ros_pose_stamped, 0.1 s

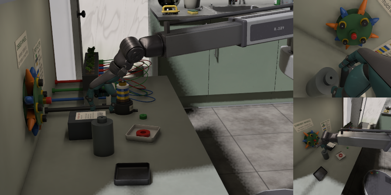R 891 196 968, -1 0 -100, 95 -31 -1, 49, tips 15 15 122, 23 79 123, 6 79 123, -8 31 78, -18 32 70. Camera 906 1580 1486, -12 -94 -33, -99 13 -2
pose: {position: {x: 0.8909, y: 0.1964, z: 0.9676}, orientation: {x: -0.809, y: -0.588, z: 0.002, w: 0.002}}
gripper: {position: 0.0489}
thumb: {thumb_x: 0.0152, thumb_y: 0.0153, thumb_z: 0.1219}
index: {index_x: 0.0235, index_y: 0.0791, index_z: 0.1232}
middle: {middle_x: 0.0059, middle_y: 0.0794, middle_z: 0.1233}
ring: {ring_x: -0.0083, ring_y: 0.0311, ring_z: 0.0778}
little: {little_x: -0.0185, little_y: 0.0323, little_z: 0.0701}

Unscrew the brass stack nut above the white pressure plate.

pose: {position: {x: 0.8795, y: 0.1539, z: 0.9871}, orientation: {x: -0.859, y: -0.513, z: 0.001, w: 0.002}}
gripper: {position: 0.0492}
thumb: {thumb_x: 0.0152, thumb_y: 0.0151, thumb_z: 0.1219}
index: {index_x: 0.0239, index_y: 0.0787, index_z: 0.1232}
middle: {middle_x: 0.0058, middle_y: 0.0795, middle_z: 0.1233}
ring: {ring_x: -0.0085, ring_y: 0.0304, ring_z: 0.0770}
little: {little_x: -0.0174, little_y: 0.0323, little_z: 0.0711}
